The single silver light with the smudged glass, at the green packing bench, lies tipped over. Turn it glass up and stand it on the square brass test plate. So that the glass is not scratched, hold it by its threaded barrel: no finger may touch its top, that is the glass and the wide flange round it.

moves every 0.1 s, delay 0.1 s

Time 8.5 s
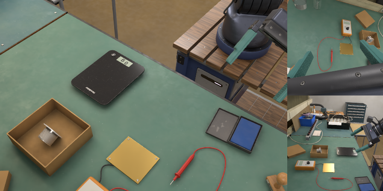C551 R553611347439565454421458545110e596502478

hold
R499500500500501499500
R497500500499502498500
R492500501498505495500
R487501502496508492500
R481502503494512489500
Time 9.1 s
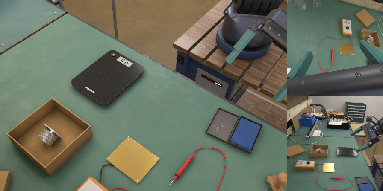C551 R552611347440566455421460547110e596502478

R476503504493515487500
R474504504492517486500
R472505504492518485500
R471505504492519485500
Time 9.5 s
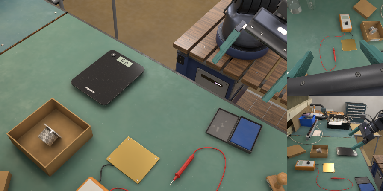C551 R544612349443571459426476563110e596502476

R471506504492519486500
R472507504491519486500
R471507504491519486500
R471508504491519486500
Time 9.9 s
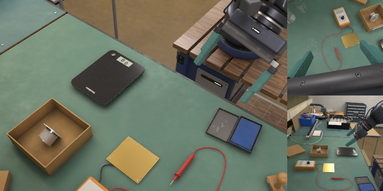C551 R535614350447576464438494578110e595502473

R471509503491519487500
R470510504491520488500
R470510503490520488500
R469511504490520488500
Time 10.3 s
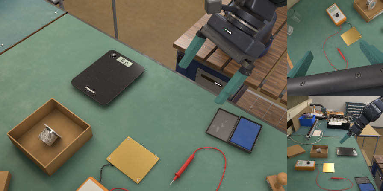C551 R527616351450580466454509588110e593502470

R470512504491520488500
R470512504491520488500
R470513503491520489500
R468514503491521489500
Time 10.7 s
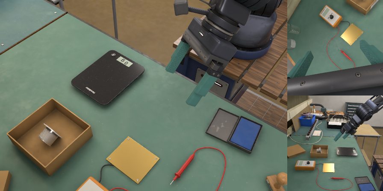C551 R516621353454583469480525595110e590502463

R469514503491521490500
R468515504491521490500
R469515504491521490500
R468516504491521490500
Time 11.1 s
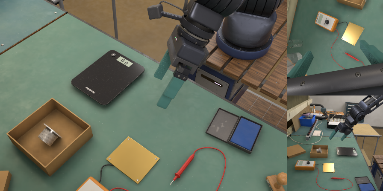C551 R506625354457585470506536593110e587503456

R468516504491521490476
R468517504491522491500
R468517504492522491500
R468518503492522491500
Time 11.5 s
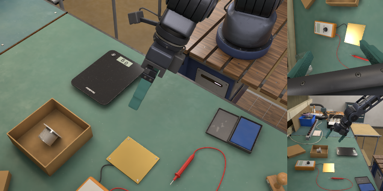C551 R497630355459587471528542586110e583504450

R467518503492522492500
R468520504492522492500
R468520504492523492500
R468520504493523492500
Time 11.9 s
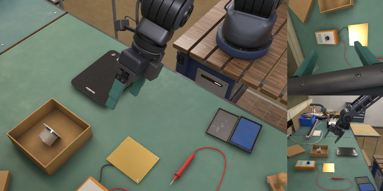C551 R485637356461588473555545570086e576507440

R468521504493523492500
R468521504494523493500
R467522504494523493500
R467522504494523493500
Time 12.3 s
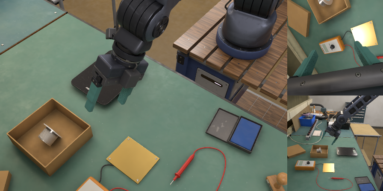C551 R476643357462589476572545552086e570509434

R467522504494523493500
R468523504494523493500
R468523504495524493500
R469523504496524493500e479518470
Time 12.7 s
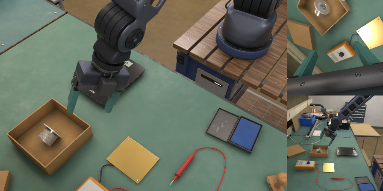C551 R466650359464591480586541529086e563513426

R468524505496524493500e479519469
R469524505497524493500
R469525505497524493500
R469525505498524493500
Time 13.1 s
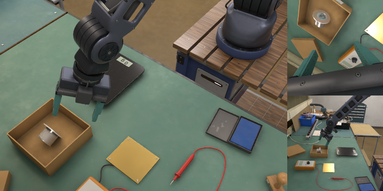C551 R456658360466593485594535503086e556519417

R470525505498524493500
R470525505499524493500
R471525504499524493500
R471526505500524493500
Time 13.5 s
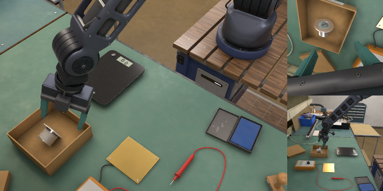C551 R446666362471595491594527477086e548527407

R472526505501524493500
R475524505502522493500
R479521504502519493500
R484515503501514495500
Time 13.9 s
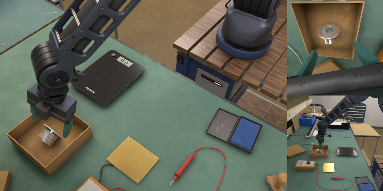C551 R437674364477597499586519453086e540536398

R489510502501509496500
R494506501501505498500
hold
hold
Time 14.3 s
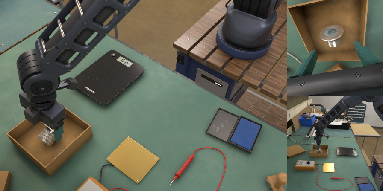C551 R432678364482598502580516442086e536542393

hold
R500500500
R499504501
R498509502499501500500
R497517503
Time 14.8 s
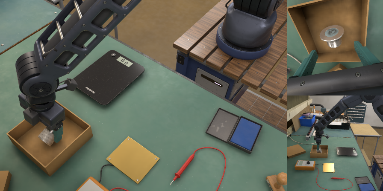C551 R432679365483598503580516442086e535543393

R496524504
R495528504
R495528504
R495524502
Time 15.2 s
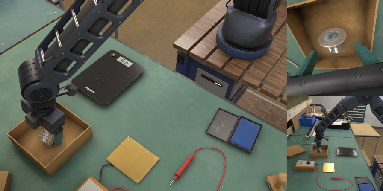C551 R431687366483598503579515441086e532546392

R496520501
R497515501
R499510501
Re500504495
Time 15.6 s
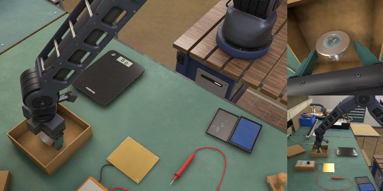C551 R429693366483598502579515441086e528550391

hold
hold
R500500500500500500460
R500500500500500500460
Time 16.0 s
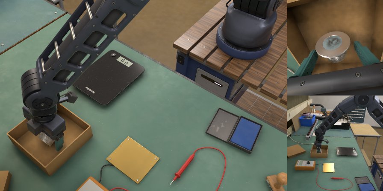C551 R429694366483598502579515441086e528550389

R500500500500500500460
R500500500500500500460
R500500500500500500460
R500500500500500500490
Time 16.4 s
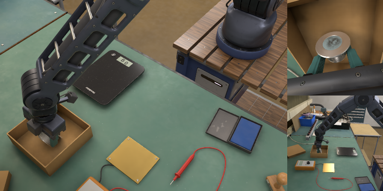C551 R429694366483598502579515441046e528551389

R500499500500500500460
R500499500500500500490
R500499500500500500490
R501495500500500500490
R502489499500501500500
R505478499500502499500
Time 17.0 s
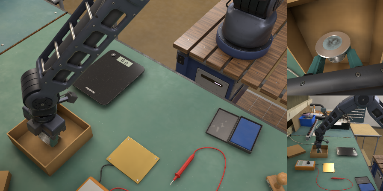C551 R429693366483598502579515441045e529550390

R509468499499505497500
R512461499498508494500
R514461498496511492500
R514466497496512491500
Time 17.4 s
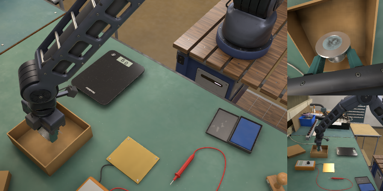C551 R432685366485599502577513437045e532546392

R513473497496513491500
R510481498497510492500
R507488499498508494500
R505494500
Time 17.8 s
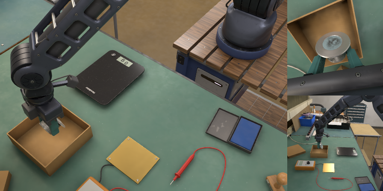C551 R436676365495600499568503427045e534541396

R502497500
hold
R500499500
hold
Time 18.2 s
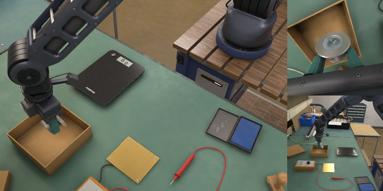C551 R437674365498600498566500425045e534541396

hold
R502499500499502498500
R505498499498505496500
R510495498496510493500
R515493497495515489500
R518492497494518487500
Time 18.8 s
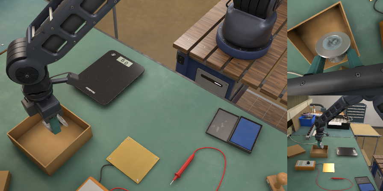C551 R439673365502600496561495421045e534540397

R520492496494520485500
R521493496494520485500
R521494496494520485500
R522495495494520485500
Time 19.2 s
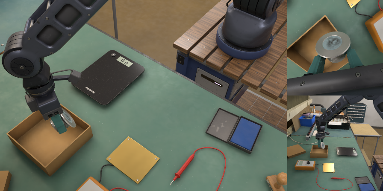C551 R445671363516598487540482410045e532539400

R522495495493520485500
R522495495493521485500e498496508
R522495495493520486500e498495508
R523496494494520486500
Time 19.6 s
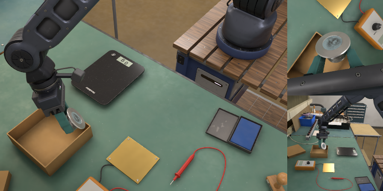C551 R453670362528592473512469406045e531537404

R522496495494520486500
R522497495494520485500
R522498495493520485500
R522499494493520485500
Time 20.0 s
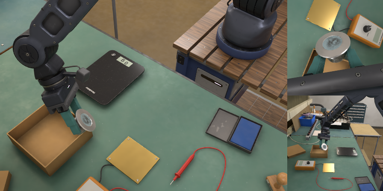C551 R459669360534586462489463408045e530536407

R522500494493521485500
R522500494494520485500
R522501495494520485500
R522501495494520486500
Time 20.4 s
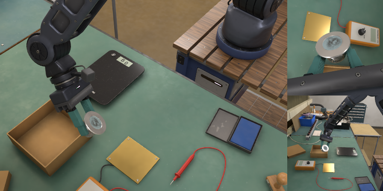C551 R467669358537576446460461417045e529534411

R523503495493520486500
R522503495493521486500
R522505495493520485500
R522506494494520485500
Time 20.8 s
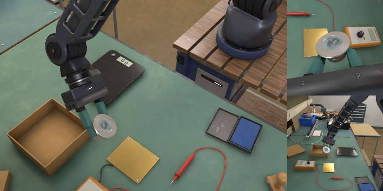C551 R473670356535567434439463430045e529533413

R521507495494520485500
R521508495494520486500e497501501
R521510495494520486500e496503499
R520512496494520486500e494505497
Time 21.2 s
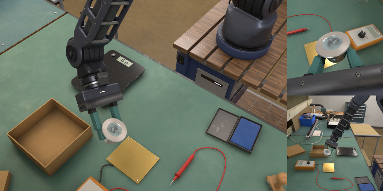C551 R480672354529556423420470448045e528533415

R520515496493520485500
R520518496493520485500
R519522496493521485500
R518526496494521486500
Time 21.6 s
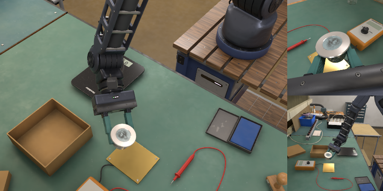C551 R486677353519546413407481470045e525535414

R517532497494520486500
R514536497495517488500
R510537499496514490500
R506531499497510493500
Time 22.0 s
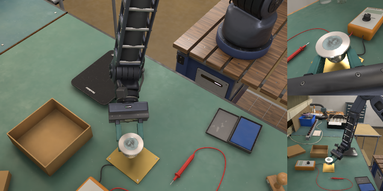C551 R492689351505538408400496493045e517544409

R503523500498506496500
R501513500499503498500
hold
hold
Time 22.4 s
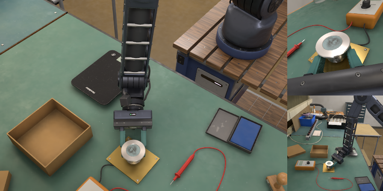C551 R493695351501536407400499499045e513550406

hold
R500500500
R500502500
R500504500
R500505500
R500505500
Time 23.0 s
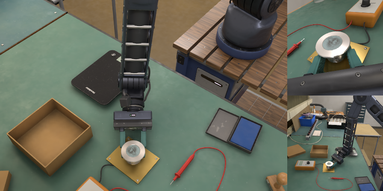C551 R493696351501536407400500499045e512551406

R500500500
hold
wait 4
R500500500500500500540
R500500500500500500540
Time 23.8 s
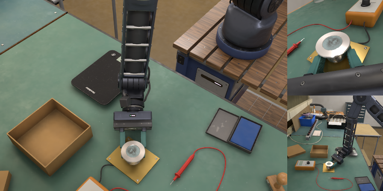C551 R493696351501536407400500499045e512551406

R500500500500500500540
R500500500500500500540
hold
hold
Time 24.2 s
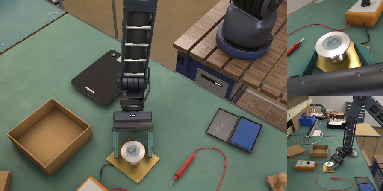C551 R493696351501536407400500499085e512551406

hold
R500496505
R500490514
R499479526
R499468536
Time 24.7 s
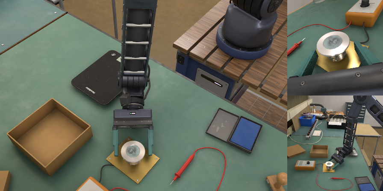C551 R492694355501536407400500499086e512549408

R499458542
R499451543
R500448541
R500447537
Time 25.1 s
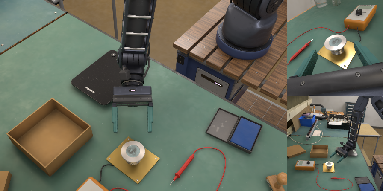C551 R492679368501536407400500499086e519536421

R500454529
R500465520
R500478511
R500488505
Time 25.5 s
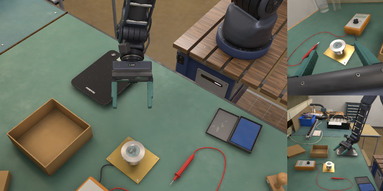C551 R492667376501536407400500499086e527527429

hold
hold
R500500500
hold
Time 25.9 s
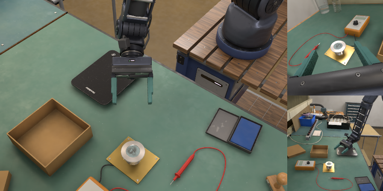C551 R492665377501536407400500499086e530525431

hold
hold
hold
hold
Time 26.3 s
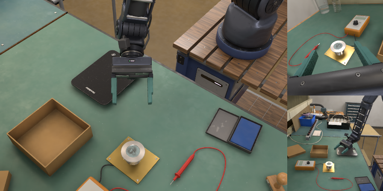C551 R492665377501536407400500499086e529525431

hold
hold
hold
hold
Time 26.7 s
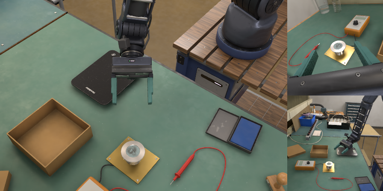C551 R492665377501536407400500499086e529525431

done
